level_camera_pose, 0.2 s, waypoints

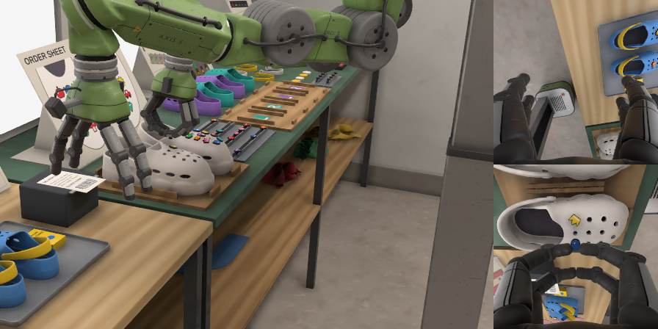R -153 502 1454, -15 98 -10, 94 10 -33, 7, tips 19 -11 131, 18 12 131, -18 7 128, -18 -7 129. L -201 399 970, 0 100 0, -83 0 56, 126, tips 18 74 147, 18 -74 147, -18 -74 147, -18 74 147. Base. Camera 626, 2 36 93, 100 -4 0
R462625614485598490594510467007t500500500i500500500m500500500r500500500 L450600493500600500417500556126t500500500i500500500m500500500r500500500 B500500500

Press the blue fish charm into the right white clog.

R461630614485598490594510467000t500505497i500493496m500498499r500502499
